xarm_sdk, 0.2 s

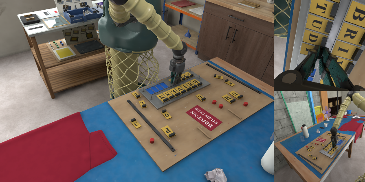R 543 -243 45, 1 0 -100, 96 -29 0, 11. Base. Camera 1056 -1213 845, -50 58 -64, 76 65 0
arm.set_servo_cartesian([542.6, -242.7, 44.7, 179.7, -0.2, 73.3])
arm.set_gripper_position(86)
base.move(0.0, 0.0, 0.0)

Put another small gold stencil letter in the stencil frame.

arm.set_servo_cartesian([542.7, -242.3, 42.7, 179.7, -0.6, 73.4])
arm.set_gripper_position(3)
